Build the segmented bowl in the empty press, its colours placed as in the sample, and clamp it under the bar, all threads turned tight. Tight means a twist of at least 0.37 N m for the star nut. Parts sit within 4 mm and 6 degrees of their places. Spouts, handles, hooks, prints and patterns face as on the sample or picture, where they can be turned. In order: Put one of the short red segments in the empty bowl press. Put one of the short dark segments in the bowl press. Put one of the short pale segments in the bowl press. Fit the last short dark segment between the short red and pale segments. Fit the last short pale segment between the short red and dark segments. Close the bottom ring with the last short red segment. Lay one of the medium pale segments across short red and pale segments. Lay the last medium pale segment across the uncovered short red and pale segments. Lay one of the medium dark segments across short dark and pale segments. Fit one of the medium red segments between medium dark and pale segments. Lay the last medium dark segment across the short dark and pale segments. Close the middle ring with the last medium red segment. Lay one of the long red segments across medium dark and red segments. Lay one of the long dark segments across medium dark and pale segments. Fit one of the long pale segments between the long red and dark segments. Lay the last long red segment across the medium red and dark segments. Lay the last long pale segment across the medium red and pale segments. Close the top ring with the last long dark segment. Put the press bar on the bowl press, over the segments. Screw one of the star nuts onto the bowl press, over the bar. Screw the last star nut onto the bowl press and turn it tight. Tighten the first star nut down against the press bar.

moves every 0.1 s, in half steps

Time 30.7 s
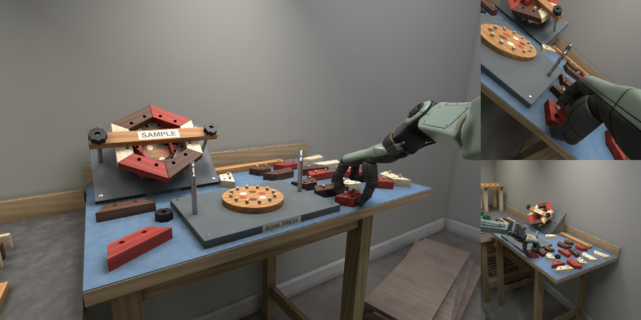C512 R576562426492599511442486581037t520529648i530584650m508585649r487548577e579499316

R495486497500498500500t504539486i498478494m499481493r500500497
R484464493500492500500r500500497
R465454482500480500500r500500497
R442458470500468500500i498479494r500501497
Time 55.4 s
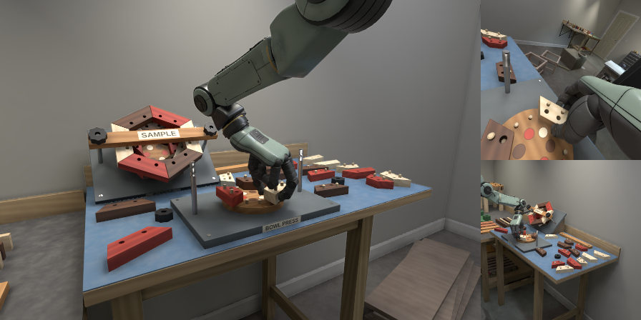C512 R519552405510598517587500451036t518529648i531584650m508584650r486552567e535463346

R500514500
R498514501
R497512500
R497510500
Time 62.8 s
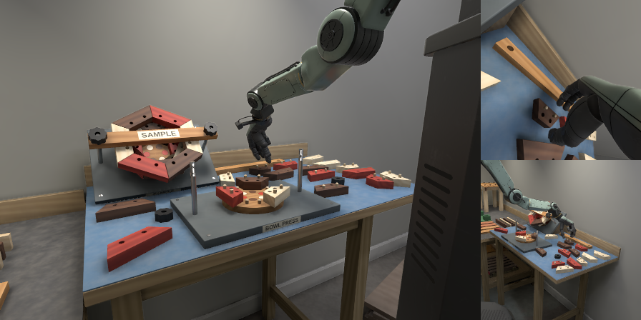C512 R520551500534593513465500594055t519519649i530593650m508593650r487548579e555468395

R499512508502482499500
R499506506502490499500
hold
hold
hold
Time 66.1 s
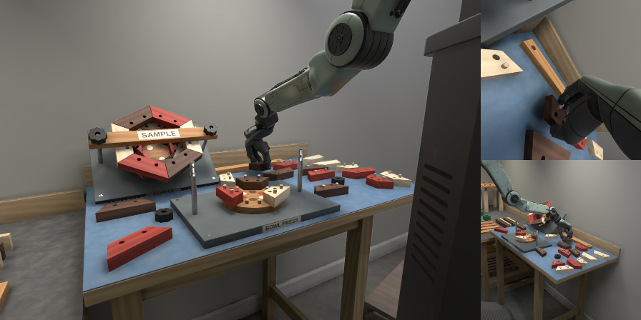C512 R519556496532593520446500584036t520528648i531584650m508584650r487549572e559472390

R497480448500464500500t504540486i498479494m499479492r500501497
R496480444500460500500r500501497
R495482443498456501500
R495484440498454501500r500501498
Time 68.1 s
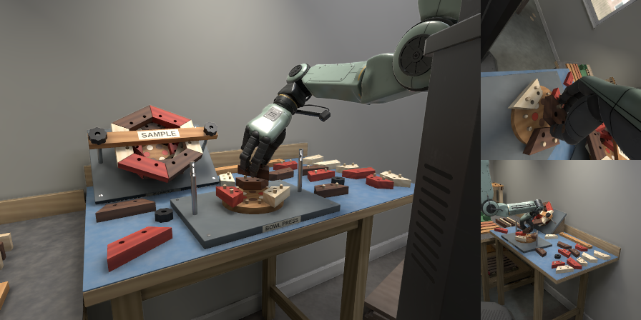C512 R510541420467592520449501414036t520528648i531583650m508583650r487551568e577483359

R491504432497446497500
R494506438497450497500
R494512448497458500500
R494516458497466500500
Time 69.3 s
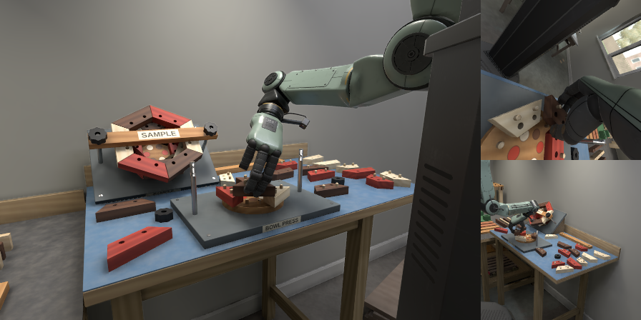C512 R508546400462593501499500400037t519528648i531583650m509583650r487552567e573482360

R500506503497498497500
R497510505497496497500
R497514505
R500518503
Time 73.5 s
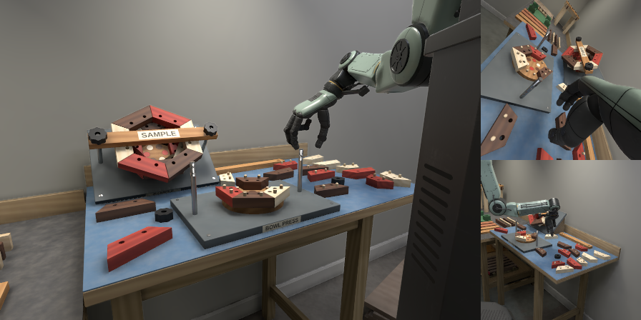C512 R554532463498599516400499495055t519520648i531593650m508593650r487548579e582480374

R569506573494558499500
R572506573494558499500
R572506570494558499500
R574504569494558499500
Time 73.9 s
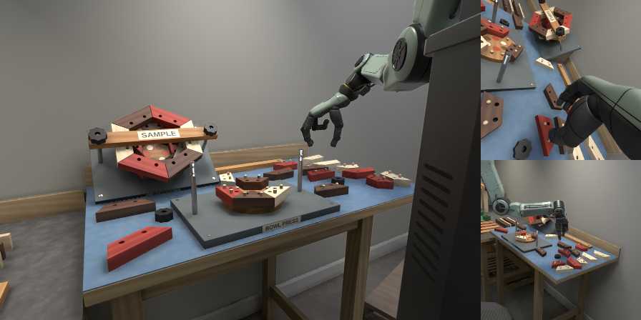C512 R570533478503599509408499539055t519520648i531593650m508593650r487548579e586478380

R574506569494556502500
R577506569495556504500
R578506568497558503500
R577504564497556503500
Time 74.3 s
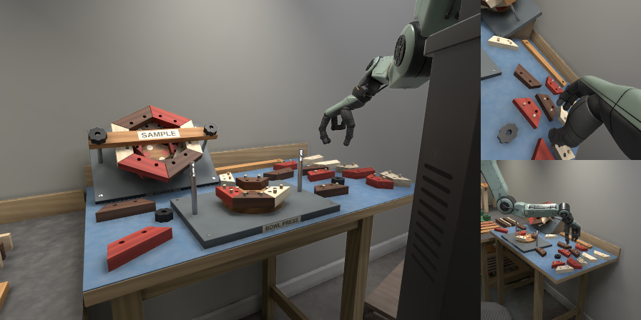C512 R587534493503600503434500575055t519520648i531593650m508593650r487548579e590475387

R573504559497554503500
R564504551497548503500
R554504544498538501500
R540504534501530502500
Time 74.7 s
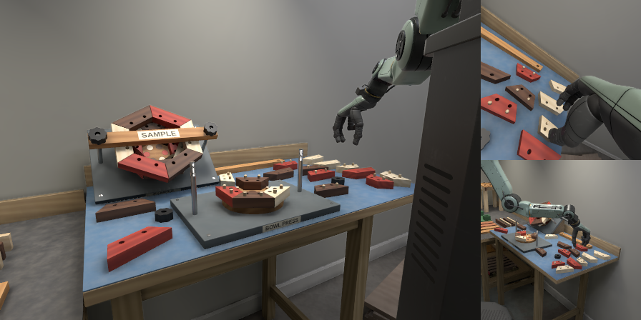C512 R601535504500600500462500592055t519520648i531593650m508593650r487548579e594471395

R529502523501522502500
R514502511500512500500
hold
hold
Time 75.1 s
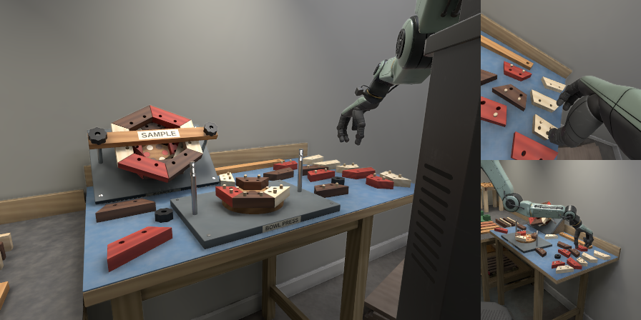C512 R604535506499600500469500595055t519520648i531593650m508593650r487548579e595470397

hold
hold
R500510500e500510500
R500526500e500526500
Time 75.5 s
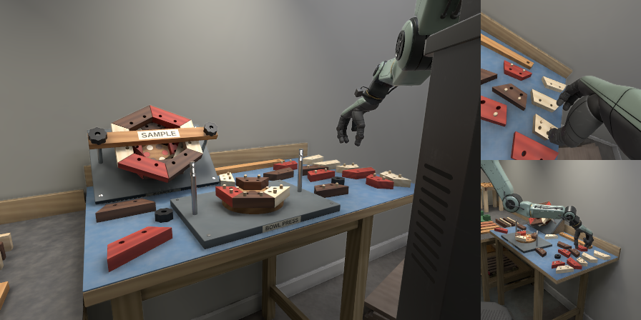C512 R604537506499600500469500595055t519520648i531593650m508593650r487548579e595471396

R500540500e500538500
R501548502e500542500
R501552502e500542500
R500546500e500542500
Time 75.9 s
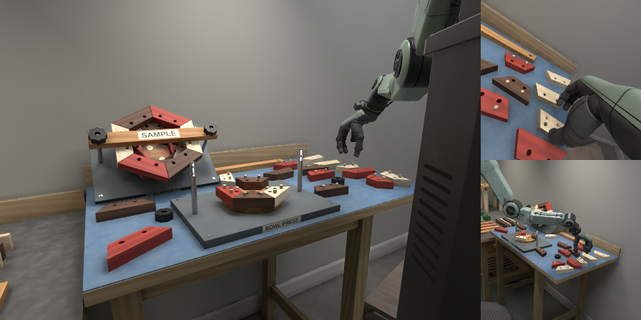C512 R604548506499600500469500595055t519520648i531593650m508593650r487548579e595480397

R500536500e499542498
R500524500e499540498
hold
hold
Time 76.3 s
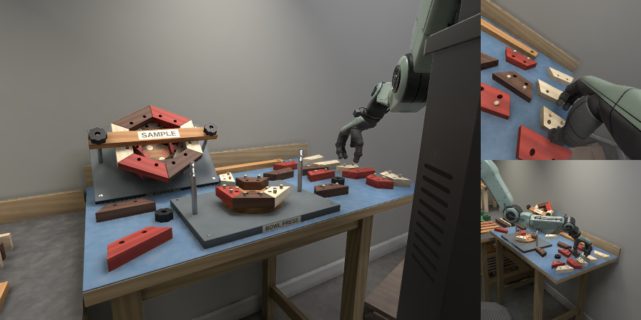C512 R604552506499600500469500595055t519520648i531593650m508593650r487548579e595488397

hold
hold
hold
R500500516510500502500
R500500531521500506500
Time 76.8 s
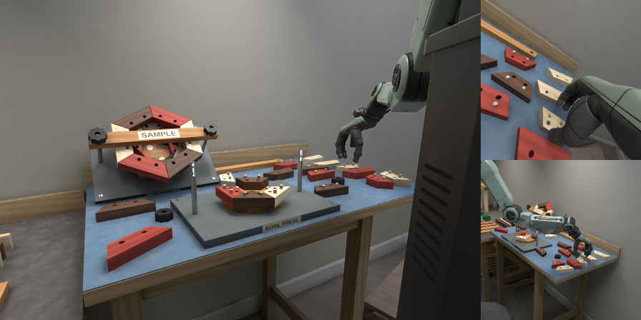C512 R604552508499600503469497595055t519520648i531593650m508593650r487548579e595487397

R501506533521500506500
R500510526517500505500
R500506516
hold
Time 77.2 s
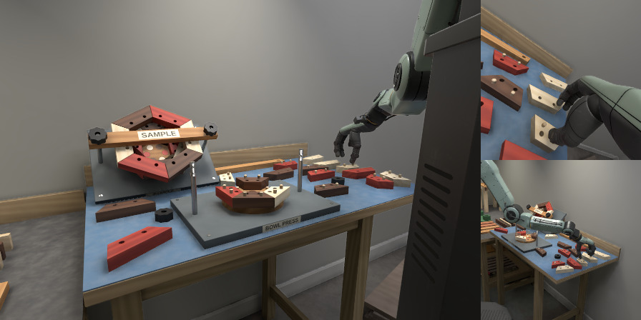C512 R604553514495599514469485594055t519520648i531593650m508593650r487548579e596487398

hold
hold
R499512498
R499522498
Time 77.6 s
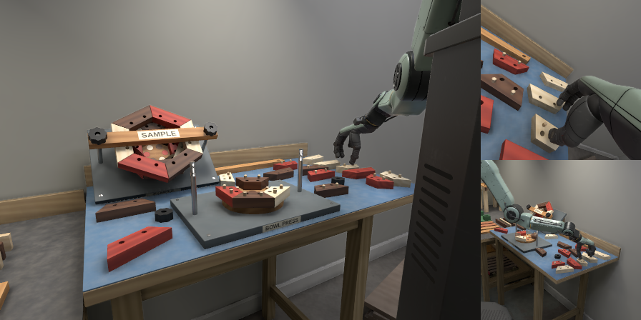C512 R604555514495599515469485594055t519520648i531593650m508593650r487548579e596486398

R500518500
R500512503
R494510512
R491508520
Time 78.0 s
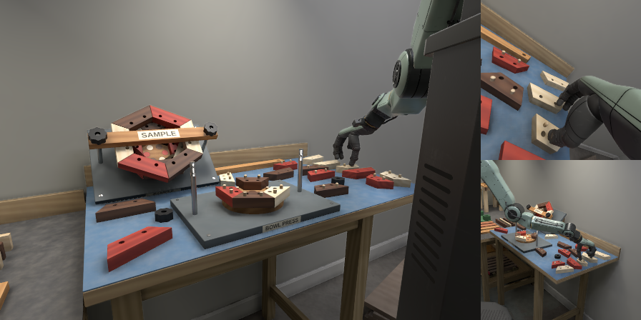C512 R603556516495599514470485594057t519517648i531593650m508593650r487548579e597485400

R492506519
R496502508
R497492500
R499482498t500503501
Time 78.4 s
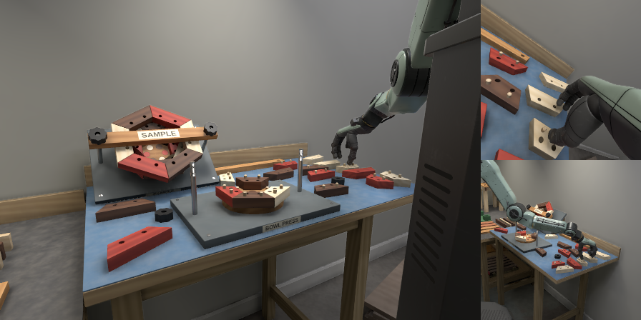C512 R602555517495599514469485594055t519519649i531593650m508593650r487548579e597484401

R500484500t500501500
hold
R500500500
Rt500499500
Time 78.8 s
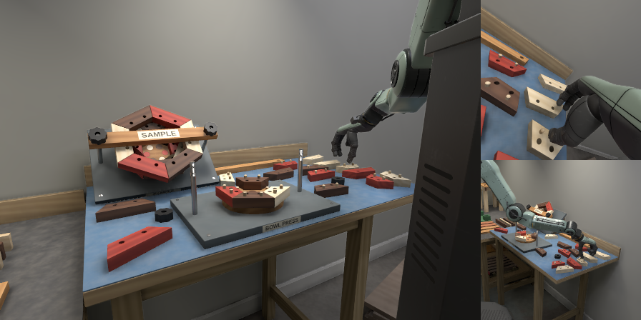C512 R602553517495599515470485594054t519520649i531593650m508593650r487548579e596485401

R500498497
R502492483492500496500
R505488471482500494500
R506490469481500495500
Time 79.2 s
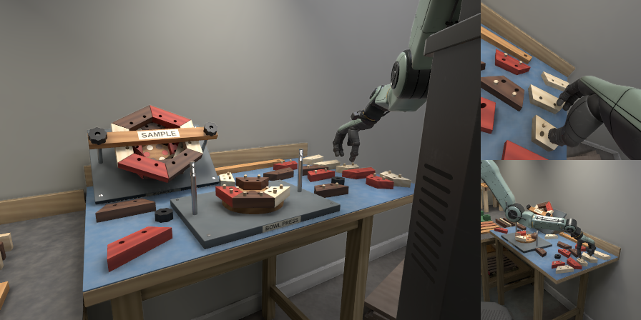C512 R603552513498600506469493595055t519519649i531593650m508593650r487548579e596486400

R505498475483500495500
R503502485489500496500
hold
hold
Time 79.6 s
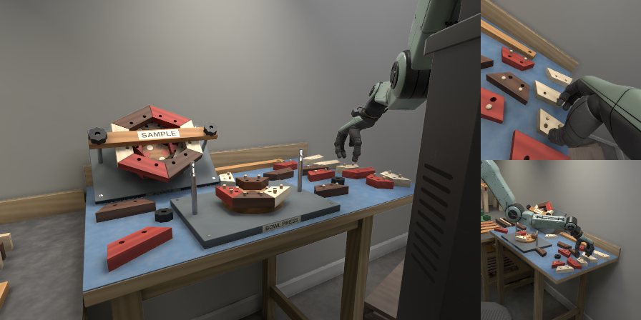C512 R604552510500600500469500595055t519519649i531593650m508593650r487548579e596486400

hold
R501502507507500502500
R500506513515500506500
R499508514518500506500
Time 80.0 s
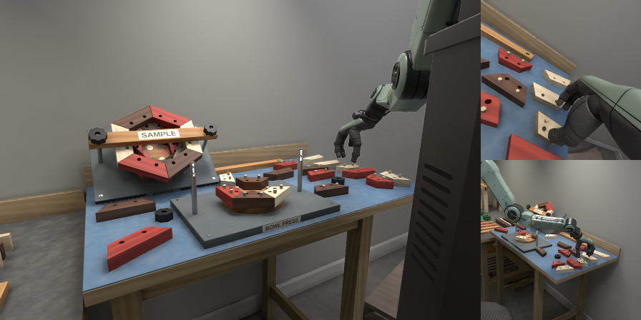C512 R604553512497600507469493595055t519519649i531593650m508593650r487548579e596486399

R500508513515500506500
R500514510511500504500
R501522507507500502500
R500518503
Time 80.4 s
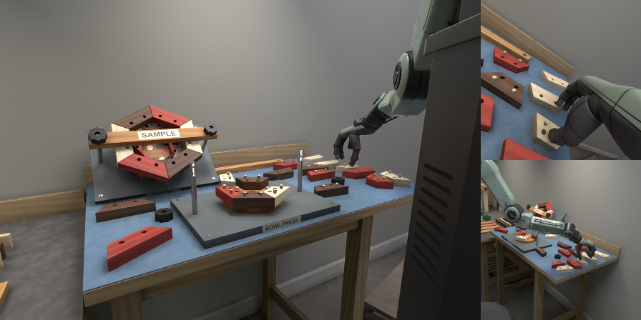C512 R604556514495599514470485594055t519519649i531593650m508593650r487548579e597486398

R498510504503500500500
R494510512
R491510520
R491508518t500504500
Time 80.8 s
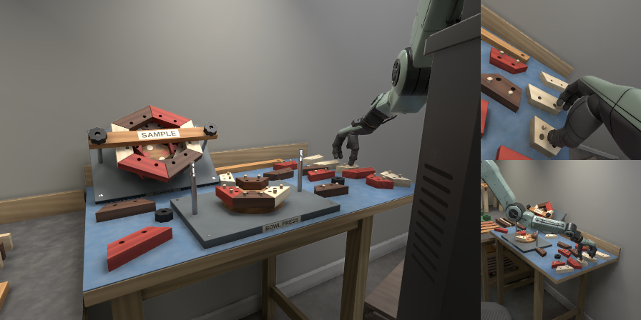C512 R603556517495599514470485594058t519516649i531593650m508593650r487548579e597484401

R493504508
R498492501t500505500
R499482498
R499484498t500501500
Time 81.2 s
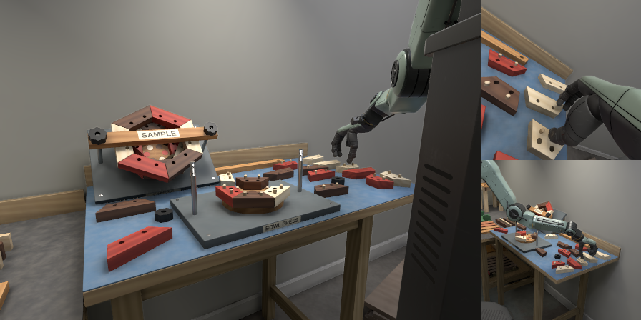C512 R602553517495599515469484594053t519521649i531593650m508593650r487548579e597485401

Rt500499500
hold
hold
R503492485490500498500
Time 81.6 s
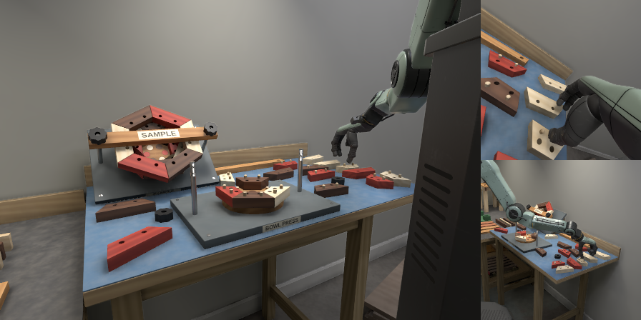C512 R602553517495599514469485594054t519520649i531593650m508593650r487548579e596485401

R506486469482500494500
R505490468479500494500
R504498473482500494500
R504500486
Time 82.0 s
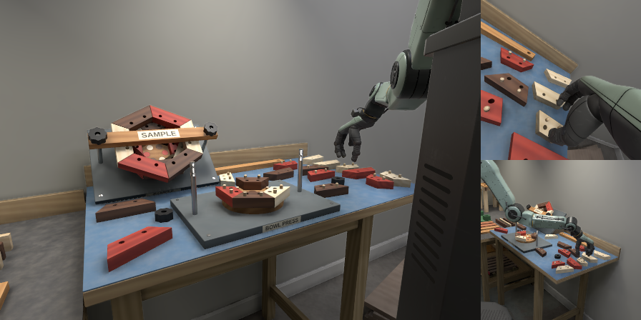C512 R604552510500600501469499595054t519520649i531593650m508593650r487548579e596486400

R502502496496500498500
hold
hold
R504514492t500502500i500498500m500498500
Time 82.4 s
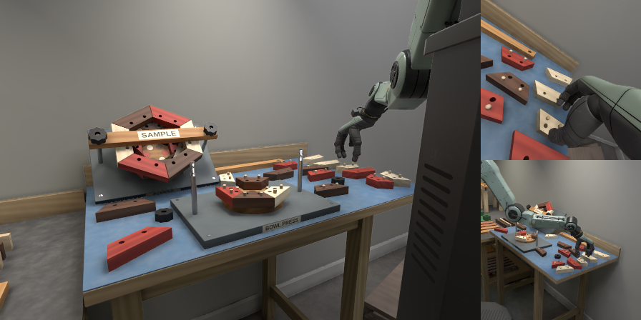C512 R604552510500600500469500595054t519520649i531593650m508593650r487548579e596485400

R506528485t500503500
R504532489t501511499i499495500m500495499r500500498
R502528496t500501500i500499500m500499500r500500501
R500524500r500500501
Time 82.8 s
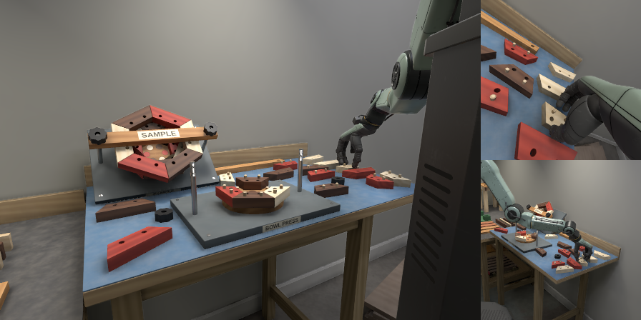C512 R605559508500600500469500595045t520525648i530590650m508590650r487548579e596486399

R498518501
R498514504
R498512504t500498500
R500508503
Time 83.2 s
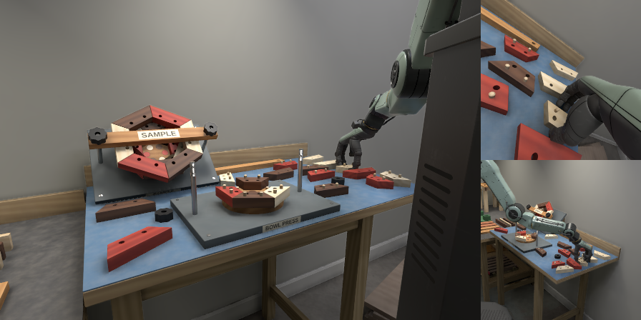C512 R604562508500600500469500595050t519522649i531591650m508591650r487548580e596485400

hold
R500502500
hold
Rt500501500
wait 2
Rt500504500i500496500m500496500
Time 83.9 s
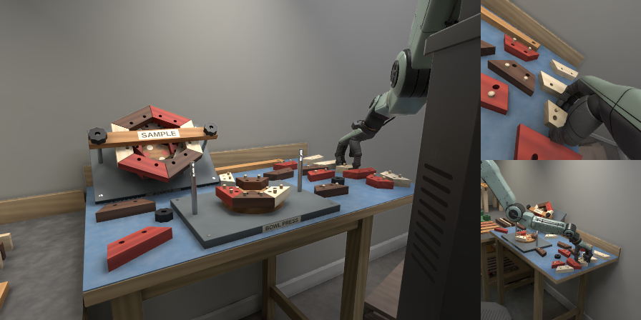C512 R604562508500600500469500595050t519522649i531591650m508591650r487548580e596485401

Rt500505500i500495500m500495500
Rt500505500i500495500m500495500
Rt500504500i500495500m500495500
Rt500500499i500495500m500495500
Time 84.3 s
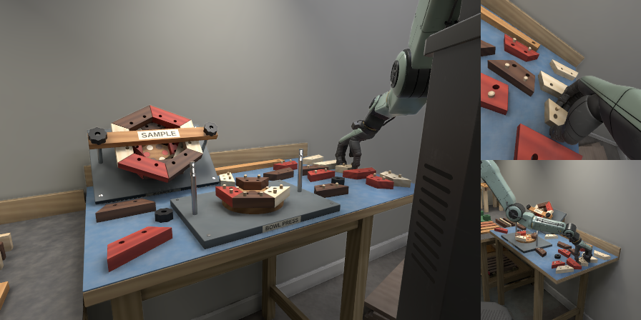C512 R604562508500600500469500595040t519526649i531585650m508585650r487548580e596485401

Rt500506499i500497499m500497499r500500499
Rt502523495i499491498m500491497r500500497
Rt504538488i498485495m499485493r500500496
R496488498t504541486i498481495m499482493
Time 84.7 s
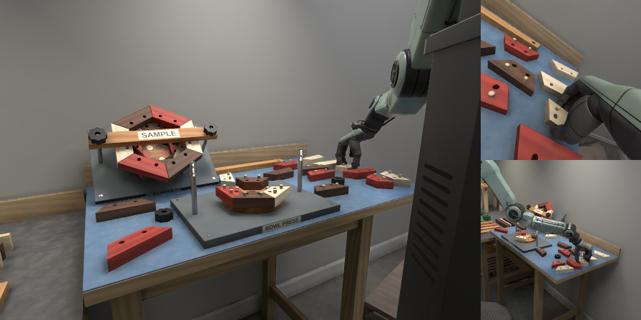C512 R604562508500600500469500595036t520528648i531584650m508584650r487548577e596485401

R493464495t504541485i498479494m499480492r500500496
R480456485501496502500
R462462472501492502500r500500497
R442474457498488501500i497479494r500501497
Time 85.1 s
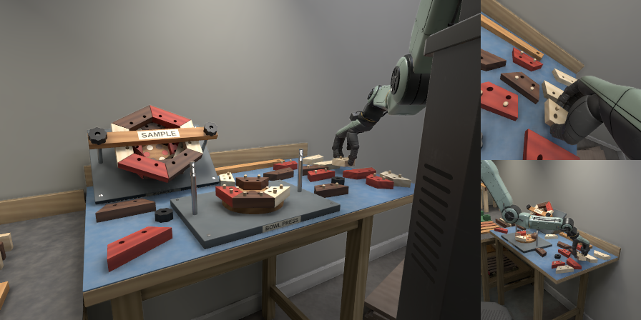C512 R598554504500600501465499594036t519529648i531584650m508584650r487548573e594489395

R429478447498486501500
R421482441500486500500r500501497
R417484439500484500500
R418486440498484501500r500501497
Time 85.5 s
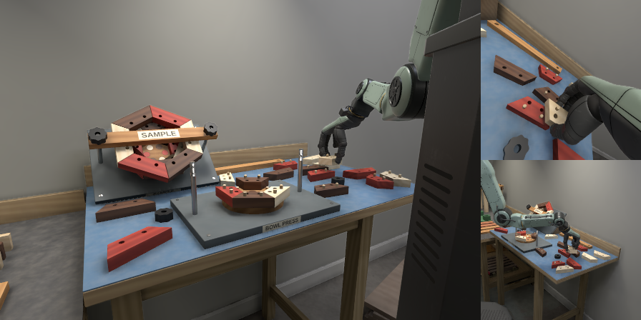C512 R581549491500600501455499589036t519529648i531584650m508584650r487550570e587495382

R418486440498484501500
R418486440498484501500
R417486439498484501500r500502499
R417486439498484501500
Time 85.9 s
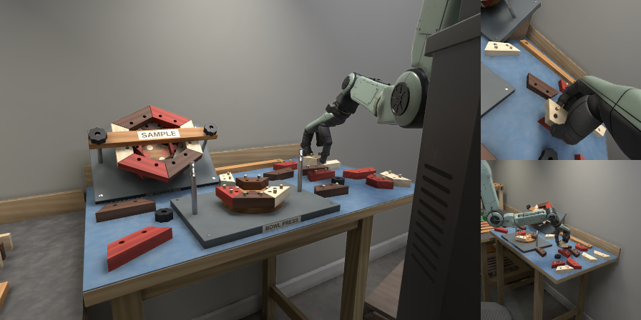C512 R562546477500600501445499583036t519529648i531584650m508584650r487551568e583498370

R417488439498484501500
R418488440498484501500
R418488440498484501500
R420488439498484501500
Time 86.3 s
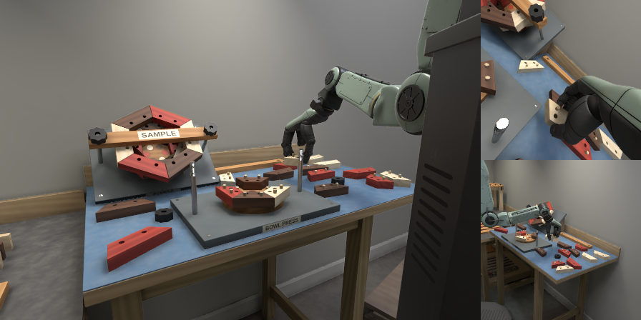C512 R544543464501600501435500576036t519529648i531584650m508584650r487552567e580500361

R420490439498484501500
R418492440498484501500
R417494439498484501500
R417494439500484503500
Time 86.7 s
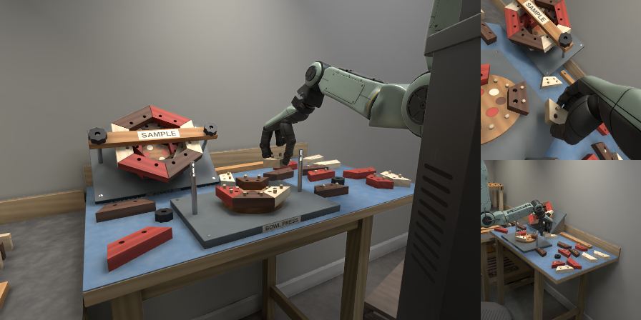C512 R526541450501600500426500567036t519529648i531584650m508584650r487552567e580500354

R418496440500486503500
R418496440498486501500
R417500439498484501500
R422502442500484503500
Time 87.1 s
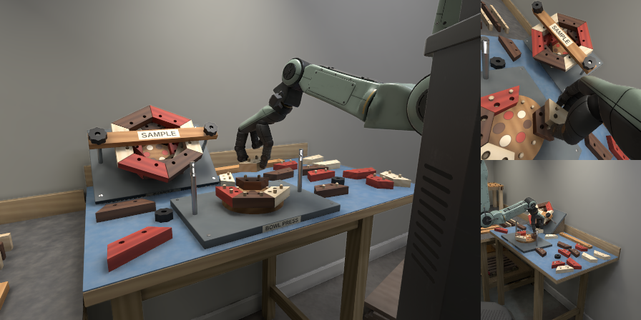C512 R507541436501600501419500558036t519529648i531584650m508584650r487552567e580500351

R429502447500486503500
R439506454498488501500
R451514465498490501500
R464518475498494501500
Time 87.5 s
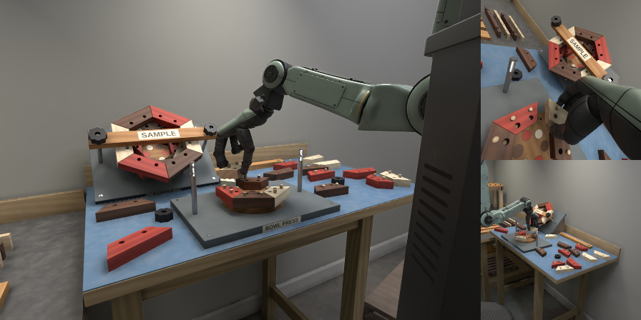C512 R495543427501600500414500551036t519529648i531584650m508584650r487552567e579500351

R476518483498496501500
R488514492
hold
hold
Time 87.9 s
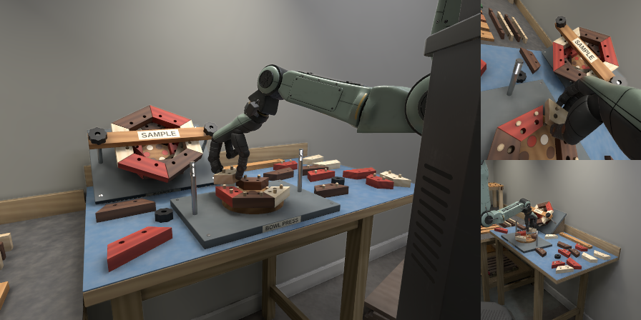C512 R493546425500600500414500550036t519529648i531584650m508584650r487552567e579500352

hold
R500500500
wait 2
R502504499500498500500
R503510497
